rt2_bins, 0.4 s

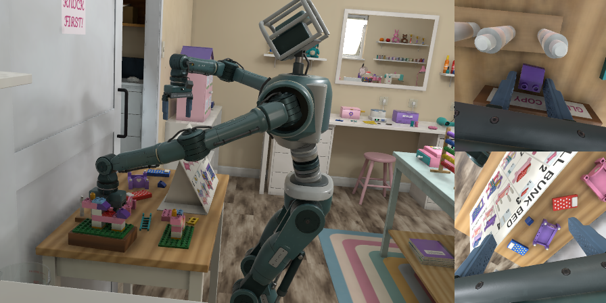R 483 -47 335, -1 0 -100, 51 86 -1, 110. L 583 358 18, 0 1 -100, -100 -4 0, 42. Base. Camera -21 1631 638, 17 -96 -24, -98 -19 8

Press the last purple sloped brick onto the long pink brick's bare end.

0 128 128 128 128 128 128 0 128 128 128 128 128 128 248 128 128 128
